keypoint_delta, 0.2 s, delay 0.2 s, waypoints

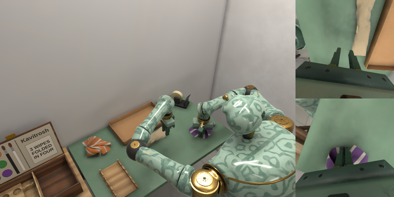R 277 1073 946, -1 100 0, -99 -1 12, 5. L 64 980 898, 1 100 1, -45 0 89, 26. Base. Camera 1087, -2 64 77, 100 4 0

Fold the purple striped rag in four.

R497502501505499498496499499 L499500500500501500501501501 B500500500
